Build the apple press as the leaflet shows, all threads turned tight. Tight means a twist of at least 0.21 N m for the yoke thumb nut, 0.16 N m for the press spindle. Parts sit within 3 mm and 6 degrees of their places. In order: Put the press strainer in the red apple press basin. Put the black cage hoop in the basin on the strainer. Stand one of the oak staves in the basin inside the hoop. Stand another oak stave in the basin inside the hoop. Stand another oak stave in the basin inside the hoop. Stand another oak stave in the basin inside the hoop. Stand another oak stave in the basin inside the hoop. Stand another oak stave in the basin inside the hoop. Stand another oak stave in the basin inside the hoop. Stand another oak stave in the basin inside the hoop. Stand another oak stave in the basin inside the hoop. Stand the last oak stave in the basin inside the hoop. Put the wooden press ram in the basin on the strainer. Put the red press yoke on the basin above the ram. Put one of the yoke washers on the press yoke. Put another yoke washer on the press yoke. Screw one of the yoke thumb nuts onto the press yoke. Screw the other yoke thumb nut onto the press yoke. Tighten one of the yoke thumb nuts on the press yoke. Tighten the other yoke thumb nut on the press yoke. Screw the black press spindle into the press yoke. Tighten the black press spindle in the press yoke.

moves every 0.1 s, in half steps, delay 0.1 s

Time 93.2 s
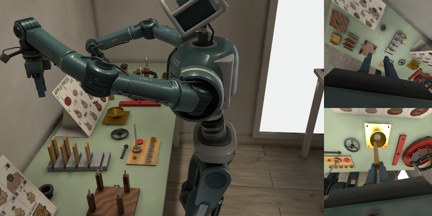C530 R430679640529595509472499596009e486611644 L398619489499600500478500597034e457587448

R526484597500438498500
R526484597500438500500
R526484597500438500500
R527484598500438498500
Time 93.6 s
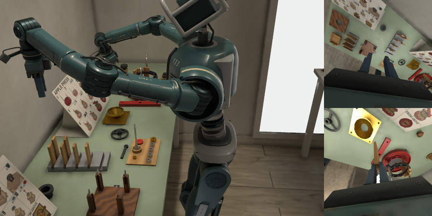C530 R435676658523595520437499577009e494610650 L398619489500600500478500597034e457587448

R527484600500438498500
R528484602500436500500
R529484606500438500500
R530484610500438498500
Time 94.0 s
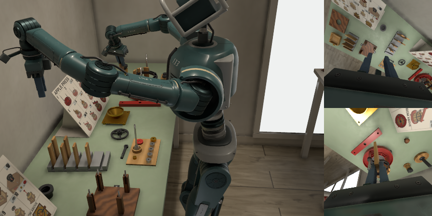C530 R441673680512595528409499541009e506610657 L398619489500600500478500597034e457587448

R530486612500440498500
R530490612500444500500
R530496610500448500500
R525516593500458500500
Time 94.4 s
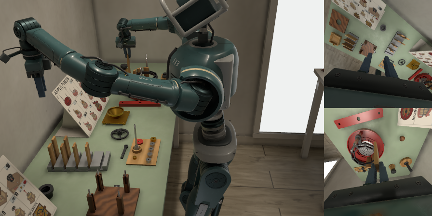C530 R448670704499595530400499500009e517611661 L398619489499600500478500597034e457587448

R518536568500470500500
R509546537502482500500e493506497
R503544512e492506500
R500526498
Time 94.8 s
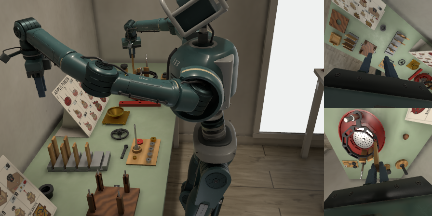C530 R451678717494595530402500481009e517614661 L398619489499600500478500597034e457588448

R500510498
hold
hold
hold
R500504498
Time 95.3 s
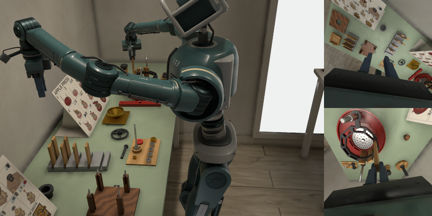C530 R451680717494595530402500481009e517614661 L398619489499600500478500597034e457588448

R498508499
R498510499
R498510499
R500510500
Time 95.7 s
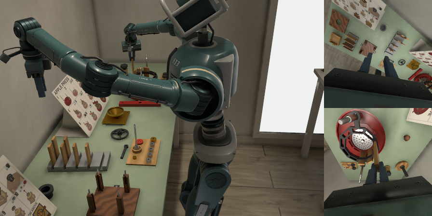C530 R451682716494595530402500481009e516615661 L398619489499600500478500597034e457588448

R500510500
R500510500
R500510500
hold
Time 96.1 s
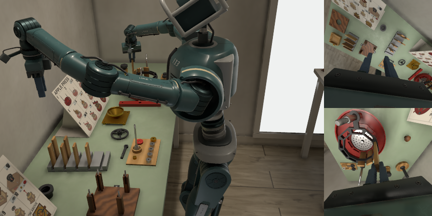C530 R451684716494595531402500481009e516615661 L398619489499600500478500597034e457588448

hold
hold
R500522498
R500544498
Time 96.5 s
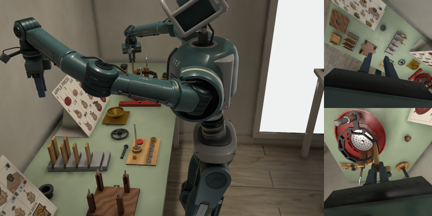C530 R451685716494595531402500481009e516616661 L398619489499600500478500597034e457588448

R500554500500500500500
R498552499
R500550498
R500548498
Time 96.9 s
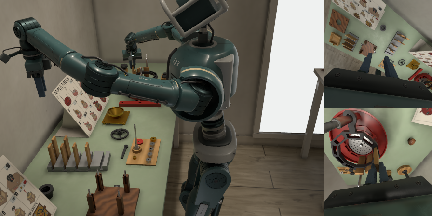C530 R451696716494595531402500481009e513619660 L398619489499600500478500597034e457588448

R500540498500500500500
R500528498
R498520499
R498518499
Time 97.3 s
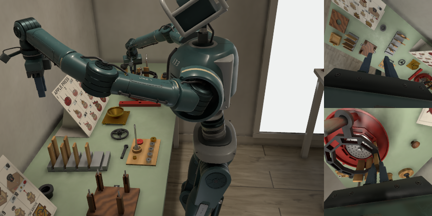C530 R451704716494595531402500481009e511623659 L398619489499600500478500597034e457587448

R498516499
R500514498
R500508498
hold
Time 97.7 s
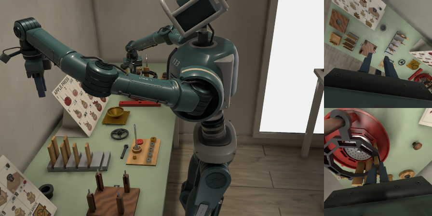C530 R451707717494595531402500481009e509625658 L398619489499600500478500597034e457587448

hold
R498502499500500500525
hold
hold
hold
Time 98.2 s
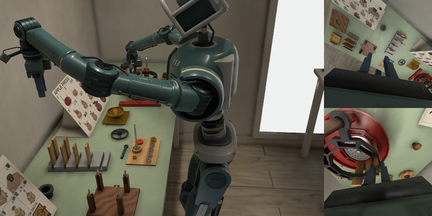C530 R450707716494595531402500481019e509625658 L398619489499600500478500597034e457588448

R502500502
hold
R502484500
R500456500
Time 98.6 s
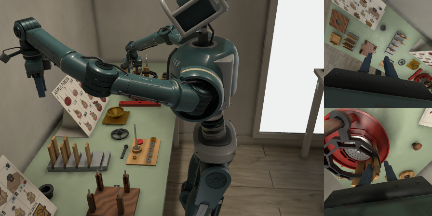C530 R450707716494595531402500481034e509624658 L398619489499600500478500597034e457588448

R497440480
R489444443498502500500
R481458410496502499500
R480474394496504499500e517476504 Le500498500
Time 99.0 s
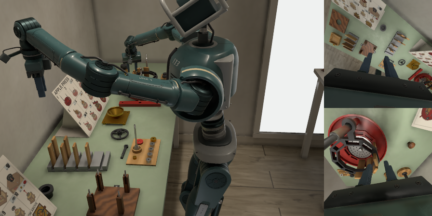C530 R449697711494595531402499481034e515619661 L398619489499600500478500597034e457587448

R478486386496504499500
R477490382494504499500
R475494383493504497500
R475494383493504497500
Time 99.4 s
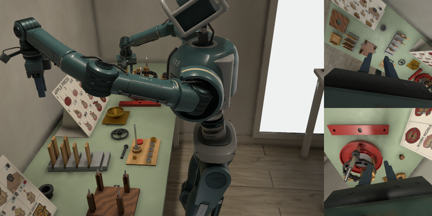C530 R445693687495596528401499484034e517615661 L398619489500600500478500597034e457587448

R475496383494504499500
R475496383492504500500e462488486
R475498383491504498500
R475496383491504498500
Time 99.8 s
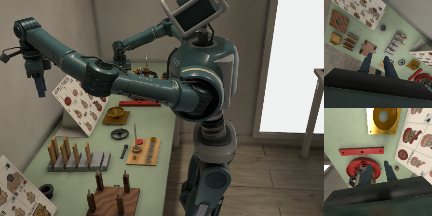C530 R439692662497597523401500487034e511614659 L398619489499600500478500597034e457587448

R477498382492504500500
R477498382492506500500
R477498384494506499500e441494466
R475498383494504499500e437490459
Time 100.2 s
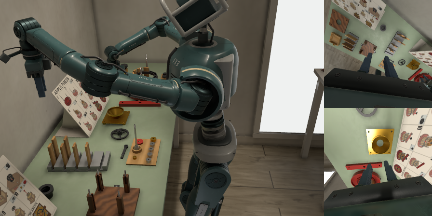C530 R434691636498598518400500491034e500613654 L398619489499600500478500597034e457587448

R475498383492504500500
R475496383492504500500
R475494383492504500500
R477498382492504500500
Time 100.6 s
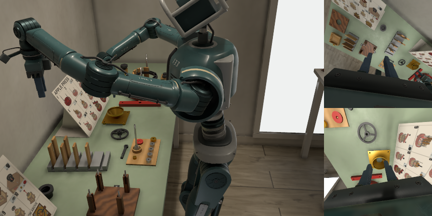C530 R428690608499599512400500494034e483612642 L398619489499600500478500597034e457587448

R475498383492504500500
R475496383492504500500
R475498383494504499500e448500424
R475498383494504501500
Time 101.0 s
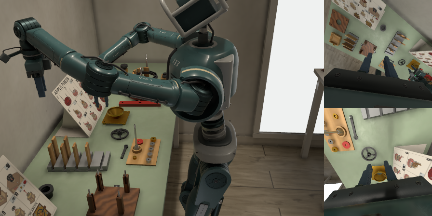C530 R423690585500600507400500497034e475614631 L398619489499600500478500597034e457587448

R475498383494504501500
R475500383492504500500
R475504385494504499500
R475508385494504501500
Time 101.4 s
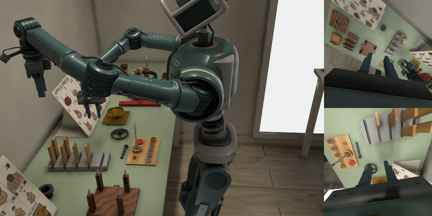C530 R418689560501600503400501500034e465615613 L398619489499600500478500597034e457588449

R477518392
R481530410496502501500
R488540441
R494546475499500502500
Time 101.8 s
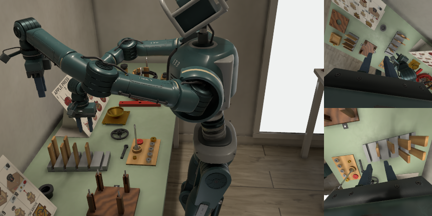C530 R413693537501600500400501503034e460621592 L398619489499600500478500597034e457588449

R497538497
R499518502
hold
hold
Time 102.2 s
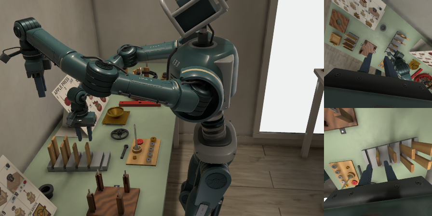C530 R413701534501600499400501503034e460625588 L398619489499600500478500597034e457588449

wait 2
R500500500
R500504500
R501520504498500500500
R502538508
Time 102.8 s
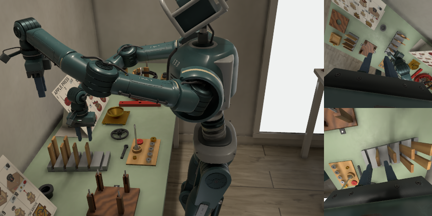C530 R412701534500600499400500503034e460625588 L398619489499600500478500597034e457588448

R501544506
R500540502
R500532500
R500522500
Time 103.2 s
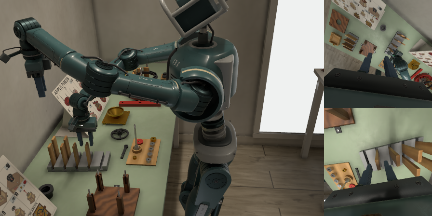C530 R413710535500600498400500503034e461631588 L398619489499600500478500597034e457588448

R500510500
hold
hold
R500500500500500500466
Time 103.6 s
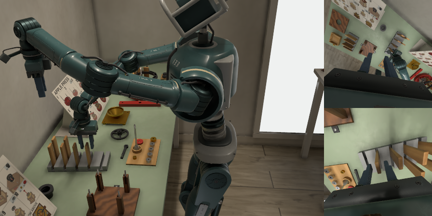C530 R413712535500600498400500503034e461632587 L398619489499600500478500597034e457588448

hold
hold
hold
hold
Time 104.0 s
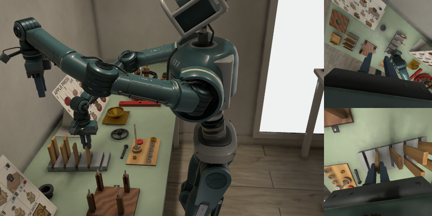C530 R413712535500600498400500503010e461632587 L398619489499600500478500597034e457588448

hold
R500494500
R500468500
R501442506500502500500
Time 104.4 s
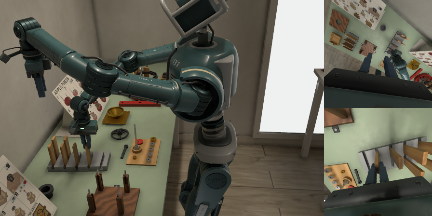C530 R413709535500600498400500503009e461630588 L398619489500600500478500597034e457588448

R508430533500510498500
R518432568500520498500
R524446597500530500500
R528462613500536500500e526458611
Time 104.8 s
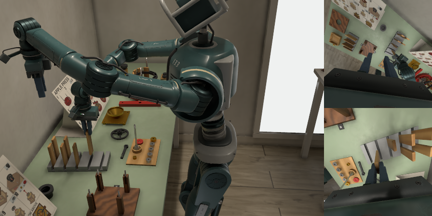C530 R415696545500600498401500513009e461623598 L398619489500600500478500597034e457588448

R531472618500540498500
R531474618500542498500
R530478620500544498500
R530478620500546498500
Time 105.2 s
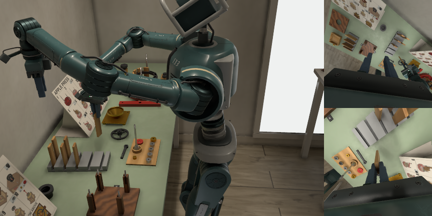C530 R422690570499600498409500541009e469615622 L398619489500600500478500597034e457587448

R532480620502548500500
R532480620502550500500
R530480620500552500500e571482570
R529480618500552498500
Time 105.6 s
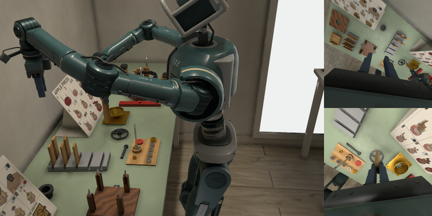C530 R428686596499600498430501571009e482612641 L398619489500600500478500597034e457587448

R529480618500554498500
R531480618502554500500
R531480618502554500500
R529480618500554500500
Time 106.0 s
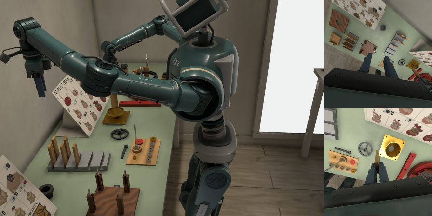C530 R435681621499600499463501593009e499611653 L398619489499600500478500597034e457587448

R530480620500554500500
R530480620502552500500
R529480618502550500500
R529480618500550500500e544498512
